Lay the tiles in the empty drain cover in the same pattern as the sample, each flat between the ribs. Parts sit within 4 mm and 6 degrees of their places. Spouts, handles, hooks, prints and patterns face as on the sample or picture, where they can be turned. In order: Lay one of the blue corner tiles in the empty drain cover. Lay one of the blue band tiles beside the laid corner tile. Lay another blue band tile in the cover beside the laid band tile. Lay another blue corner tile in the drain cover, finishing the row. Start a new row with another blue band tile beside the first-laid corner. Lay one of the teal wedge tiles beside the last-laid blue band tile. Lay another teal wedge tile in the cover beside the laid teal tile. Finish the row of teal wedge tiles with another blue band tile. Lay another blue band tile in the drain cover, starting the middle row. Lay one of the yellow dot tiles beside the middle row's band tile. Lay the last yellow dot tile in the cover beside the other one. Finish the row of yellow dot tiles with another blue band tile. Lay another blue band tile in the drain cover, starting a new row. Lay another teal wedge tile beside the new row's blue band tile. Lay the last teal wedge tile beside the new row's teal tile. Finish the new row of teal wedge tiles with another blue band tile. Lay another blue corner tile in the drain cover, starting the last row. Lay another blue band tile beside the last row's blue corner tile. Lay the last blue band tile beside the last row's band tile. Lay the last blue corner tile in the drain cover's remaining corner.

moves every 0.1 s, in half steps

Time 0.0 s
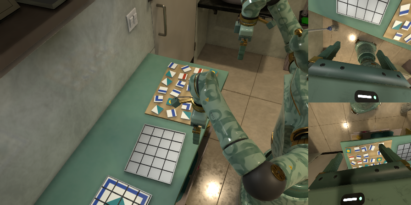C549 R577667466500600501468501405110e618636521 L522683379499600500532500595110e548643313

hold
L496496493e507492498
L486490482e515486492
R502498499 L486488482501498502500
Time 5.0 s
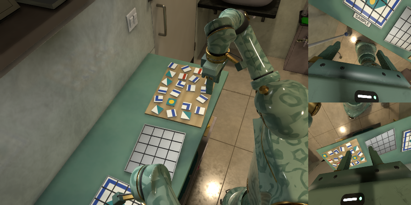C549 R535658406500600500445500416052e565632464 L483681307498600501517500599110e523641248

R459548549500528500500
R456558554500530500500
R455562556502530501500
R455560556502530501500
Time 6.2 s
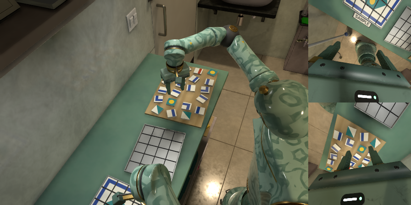C549 R503698442500600500404500470052e564657479 L483681307498600501517500599110e523641248

R453564557502530501500
R453566557502532501500
R453568555501530502500
R453572555501530502500
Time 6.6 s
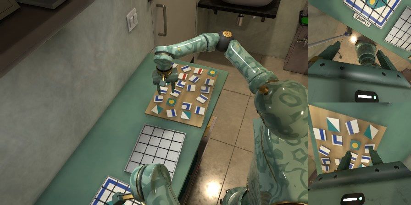C549 R494711453501600501400501491052e561664480 L483681307498600501517500599110e523641248

R459566549499526502500
R466558540499522502500
R476542526501516502500
R483530516502510501500
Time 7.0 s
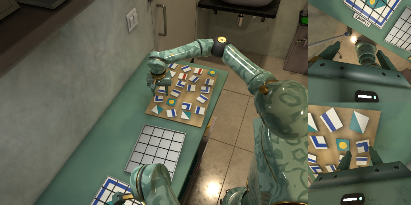C549 R486725462501600500400501509052e557671479 L483681307498600501517500599110e523641248

R490516507502506501500
R495506503
R499500502499500502500
hold
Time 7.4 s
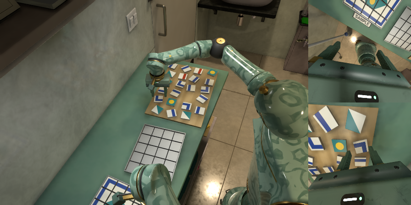C549 R485727463500600501401500511052e556672479 L483681307498600501517500599110e523641248

hold
hold
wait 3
R502496499
hold
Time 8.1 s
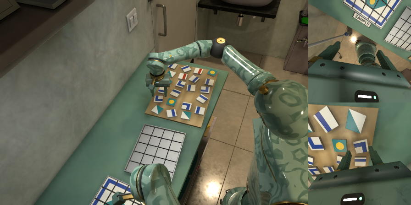C549 R485726463500600501401500511052e556672479 L483681307498600501517500599110e523641248

hold
hold
R499502498
R497506497
R494510498
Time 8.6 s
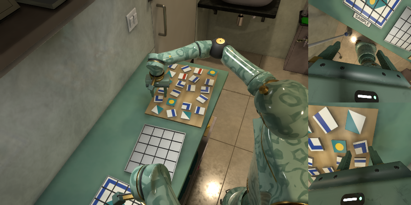C549 R484727462500600501401500510052e556672479 L483681307498600501517500599110e523641248

R494512498
R496514499
R500514500
R501512498
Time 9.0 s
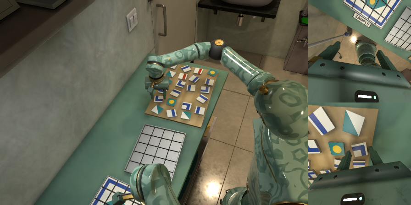C549 R484731462500600501401500510052e555673478 L483681307498600501517500599110e523641248

R501510498
R502508501
R502504501
hold
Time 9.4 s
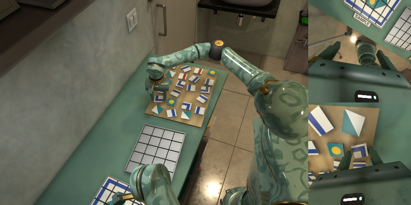C549 R484732462500600501401500511052e555674478 L483681307498600501517500599110e523641248

R500500500
R500500500498500499487
hold
hold
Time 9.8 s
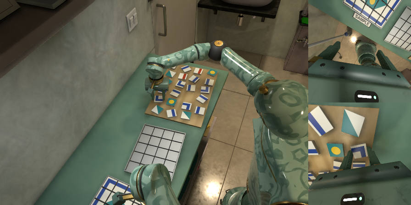C549 R483732462501600500401501511043e555674478 L483681307498600501517500599110e523641248

hold
hold
R502498499500500500495
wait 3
R500486500
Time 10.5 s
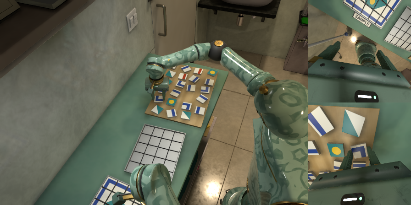C549 R484732462501600500401501511043e555674478 L483681307498600501517500599110e523641248

R499474498
R493468479502502501500
R487468457502504501500
R479474434500504500500
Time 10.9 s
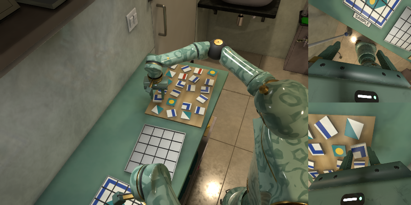C549 R482727458500600501401500512043e552672477 L483681307498600501517500599110e523641248

R473478418498506499500
R468484406499508502500
R467490402499508502500
R467494402500506500500
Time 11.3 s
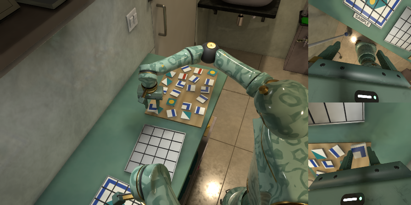C549 R476723438500600500401500517043e542670468 L483681307498600501517500599110e523641248

R467496402500506500500
R467498402499506502500
R467498402499508502500
R467496402499508502500
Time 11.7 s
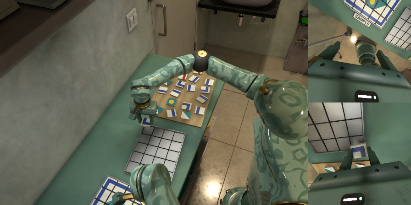C549 R470723419500600500402500521043e531670455 L483681307498600501517500599110e523641248

R467496402499506502500
R469498402499506502500
R469502402500508500500
R467506403500508500500
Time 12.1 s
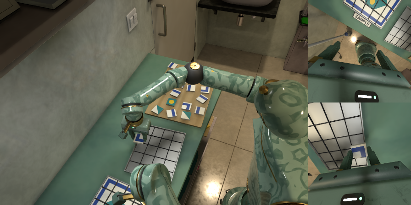C549 R462723395501600500404501528043e522670436 L483681307498600500517500599110e523641248

R466510405499506502500
R471512417499504502500
R477512433499504502500
R482512451499504502500
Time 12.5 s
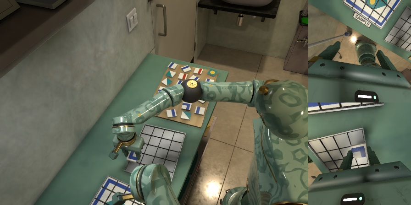C549 R456726376501600500405501532043e518673414 L483681307498600501517500599110e523641248

R488510468
R494504484
R498500493
R500500500
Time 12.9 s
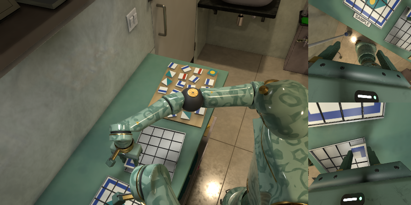C549 R454727371501600500406501533043e518674407 L483681307498600501517500599110e523641248

hold
hold
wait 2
R503502497
R505506495500502500500
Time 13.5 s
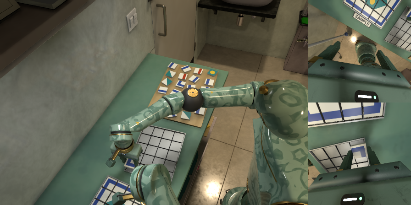C549 R454727371500600500406500533043e518674407 L483681307498600501517500599110e523641248

R507510496
R505512495
R503516497
R502516499
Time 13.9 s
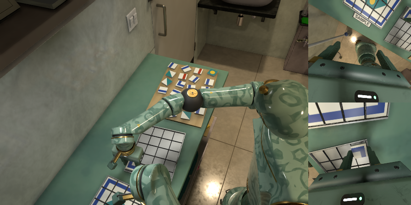C549 R455731370501600500406501533043e517676408 L483681307498600501517500599110e523641248

R502514501
R502510501499500502510
R500504500501500502509
hold
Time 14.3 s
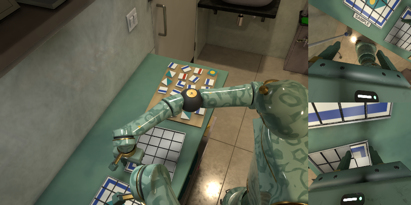C549 R456733370500600500406500534053e517677409 L483681307498600501517500599110e523641248

R502498501500500500500
hold
hold
hold
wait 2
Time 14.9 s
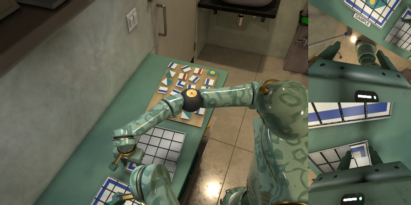C549 R456733370500600500406500534052e517677409 L483681307498600501517500599110e523641248

R502490501
R503480505
R509474526
R518472549
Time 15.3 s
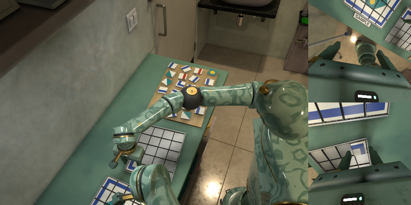C549 R456730372500600500406499534052e517675413 L483681307498600501517500599110e523641248

R526474576
R534476595e519488609
R538480602
R538488602
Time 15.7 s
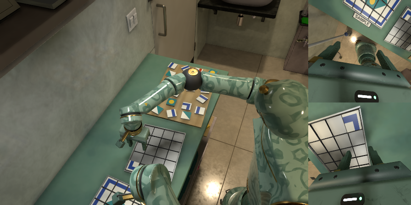C549 R462725391499600500406499533052e521672435 L483681307498600501517500599110e523641248

R535492603
R535496603
R537498604
R536498601
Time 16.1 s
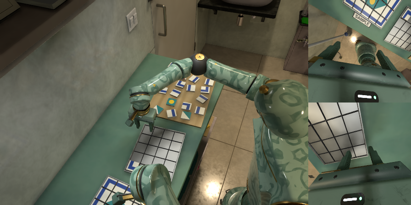C549 R468724411499600500406499533052e531670455 L483681307499600501517500599110e523641248

R535498603501500498500
R536496601
R536496601501500498500
R536498601
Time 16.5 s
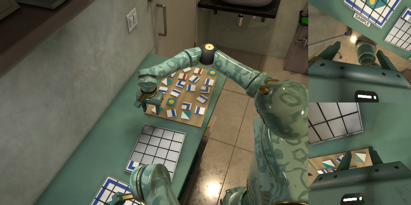C549 R476723436499600500406499533052e543670468 L483681307498600501517500599110e523641248

R536500601
R536502601
R536506601
R534510601
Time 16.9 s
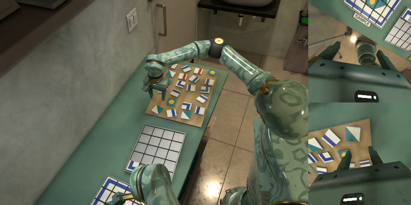C549 R484724459500600500406500533052e555670478 L483681307498600501517500599110e523641248

R530512587
R525514574
R519512551
R513510535
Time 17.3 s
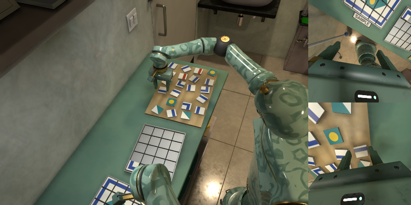C549 R489727475500600500406500533052e562672482 L483681307498600501517500599110e523641248

R507506519
hold
hold
R500498500
hold
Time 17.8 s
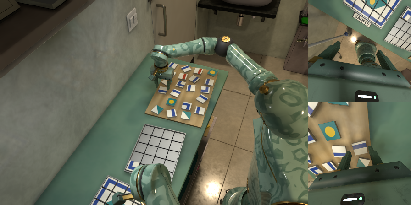C549 R489728478500600500406500534052e563673482 L483681307498600501517500599110e523641248

hold
hold
R500508500
R500518500
R500520500
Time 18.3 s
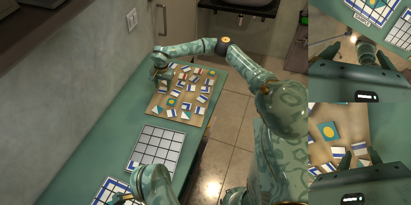C549 R489729478500600500406500534052e562673482 L483681307498600501517500599110e523641248

R500514500
R500510500
hold
R502502501
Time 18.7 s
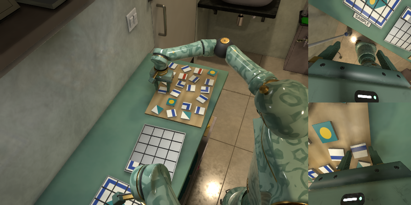C549 R489733478500600500406500533052e562675482 L483681307498600501517500599110e523641248

R502500501500500500487
hold
hold
hold
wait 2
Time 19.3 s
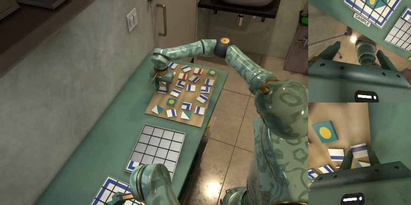C549 R489733478500600500406500533043e562675482 L483681307498600501517500599110e523641248

R501486498
R499474496
R496468476
R492470454
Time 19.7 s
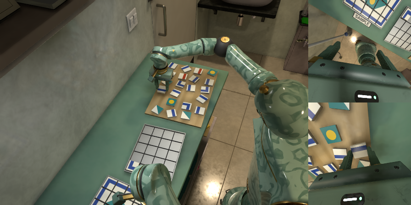C549 R488728474500600500406500533043e562673482 L483681307498600501517500599110e523641248

R485474427
R480480407
R479486398
R478492394498500499500
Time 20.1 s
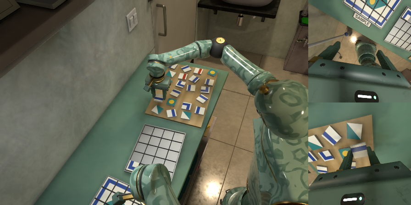C549 R484724454500600501406500534043e555671478 L483681307498600501517500599110e523641248

R478496392
R477498390
R477498390
R476498392
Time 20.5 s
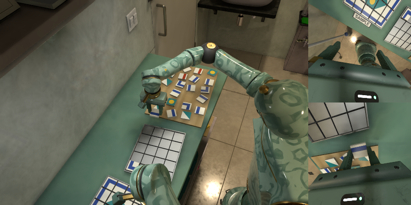C549 R480724433501600500406500534043e543670469 L483681307498600501517500599110e523641248

R478498394
R478498394
R478498392
R478498392
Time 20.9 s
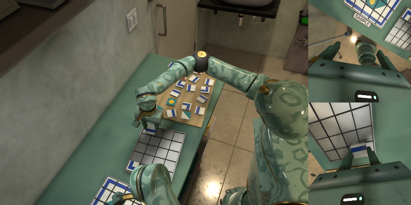C549 R475724410501600500406501534043e532670456 L483681307498600501517500599110e523641248

R478502392
R478504394
R478508394
R478510394e465516409
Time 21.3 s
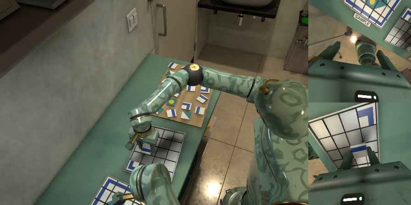C549 R470725383501600500406501534043e522671438 L483681307498600500517500599110e523641248

R480512407499498502500
R484514425
R488512447
R493510465
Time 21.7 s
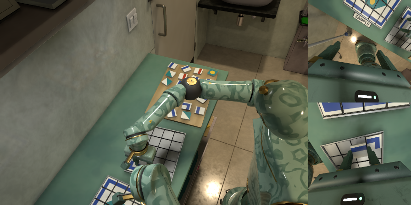C549 R468728369501600500406501533043e518674421 L483681307498600501517500599110e523641248

R497506482
R497502495
R501500498
hold
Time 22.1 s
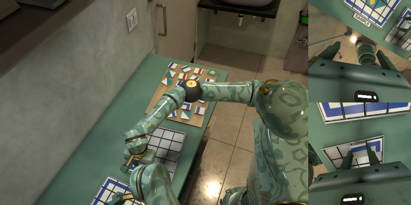C549 R467729366501600500406501533043e518674419 L483681307498600501517500599110e523641248

hold
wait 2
R501504502
R501510502
R501512502
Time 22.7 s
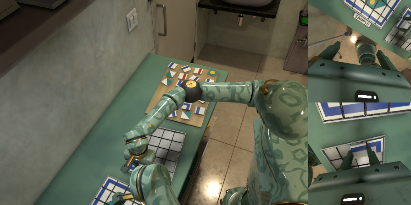C549 R467731367501600500406501533043e518675419 L483681307498600501517500599110e523641248

R501510502
R502506501
R500504500500500500510
R500502500500500500509
